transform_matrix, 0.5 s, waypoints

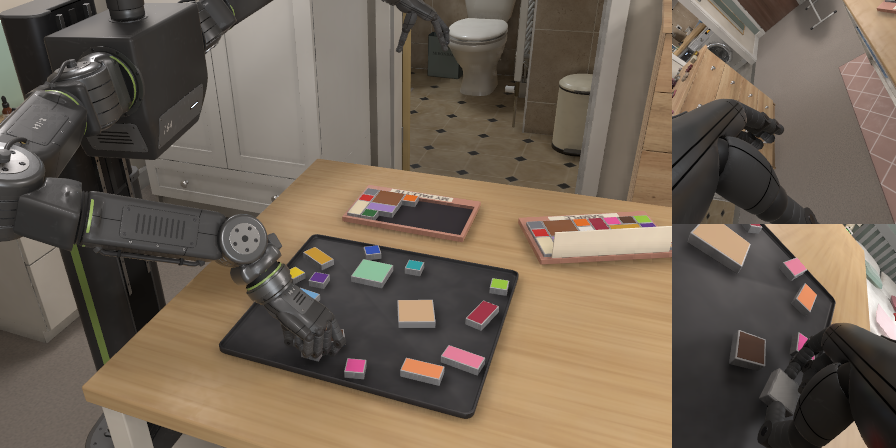R 478 -401 862, -1 -1 -100, 98 -18 0, 13, tips 14 21 90, 14 57 91, 5 37 57, -8 34 51, -17 33 47. L 539 359 1092, 0 0 -100, -98 -20 0, 81, tips 13 10 103, 18 -89 104, 3 -90 105, -11 -90 102, -24 -88 86. Base. Camera 704 -1089 1496, -22 83 -50, 97 23 -5
right matrix: 0.177 0.984 -0.006 0.478 0.984 -0.177 -0.007 -0.401 -0.007 -0.005 -1.000 0.862; gripper: 0.013; thumb: 0.014 0.021 0.090; index: 0.014 0.057 0.091; middle: 0.005 0.037 0.057; ring: -0.008 0.034 0.051; little: -0.017 0.033 0.047
left matrix: 0.202 -0.979 -0.001 0.539 -0.979 -0.202 0.004 0.359 -0.005 0.000 -1.000 1.092; gripper: 0.081; thumb: 0.013 0.010 0.103; index: 0.018 -0.089 0.104; middle: 0.003 -0.090 0.105; ring: -0.011 -0.090 0.102; little: -0.024 -0.088 0.086
base: 0.000 0.000 0.000

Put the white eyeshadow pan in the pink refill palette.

right matrix: 0.168 0.986 0.003 0.491 0.986 -0.168 -0.005 -0.324 -0.005 0.004 -1.000 0.903; gripper: 0.000; thumb: 0.015 0.028 0.088; index: 0.016 0.050 0.089; middle: 0.005 0.037 0.054; ring: -0.008 0.034 0.048; little: -0.017 0.033 0.044
left matrix: 0.202 -0.979 -0.001 0.538 -0.979 -0.202 0.004 0.359 -0.005 0.000 -1.000 1.092
base: 0.000 0.000 0.001
